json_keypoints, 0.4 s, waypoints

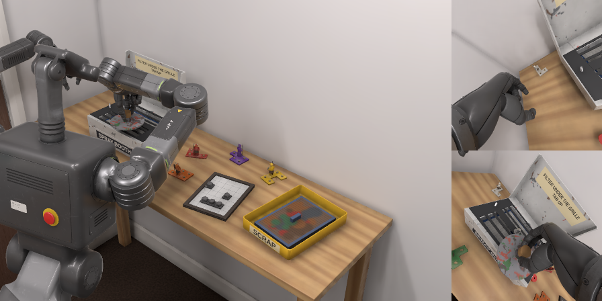R 518 100 158, 0 0 -100, 100 7 0, 22, tips 15 27 124, 24 63 125, 6 63 125, -10 42 56, -22 41 51. L 625 404 154, 0 0 -100, -99 12 0, 23, tips 15 -21 124, 15 -73 125, 6 -43 74, -10 -40 66, -22 -39 60. Base. Camera -887 -891 1087, 77 34 -54, 41 -91 1
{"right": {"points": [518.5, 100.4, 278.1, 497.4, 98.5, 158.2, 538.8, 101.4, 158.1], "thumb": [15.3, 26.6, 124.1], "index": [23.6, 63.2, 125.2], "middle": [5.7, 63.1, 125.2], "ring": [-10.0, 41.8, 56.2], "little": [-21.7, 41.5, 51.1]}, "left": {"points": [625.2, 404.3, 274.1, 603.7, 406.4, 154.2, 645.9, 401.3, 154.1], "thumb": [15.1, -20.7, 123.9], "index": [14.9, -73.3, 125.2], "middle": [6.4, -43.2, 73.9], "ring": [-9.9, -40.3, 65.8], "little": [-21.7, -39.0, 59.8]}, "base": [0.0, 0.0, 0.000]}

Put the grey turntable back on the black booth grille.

{"right": {"points": [583.6, 117.0, 276.3, 570.5, 119.7, 156.3, 596.4, 113.8, 156.3], "thumb": [16.8, 43.4, 119.6], "index": [22.2, 55.3, 122.3], "middle": [5.4, 54.6, 121.9], "ring": [-10.5, 41.3, 56.7], "little": [-21.1, 40.6, 51.9]}, "left": {"points": [625.1, 404.2, 274.2, 603.7, 406.1, 154.3, 645.8, 401.1, 154.2], "thumb": [15.2, -20.8, 123.9], "index": [14.9, -73.1, 125.1], "middle": [6.4, -43.3, 74.2], "ring": [-9.9, -40.3, 65.5], "little": [-21.0, -39.1, 59.2]}, "base": [0.0, 0.1, 0.000]}
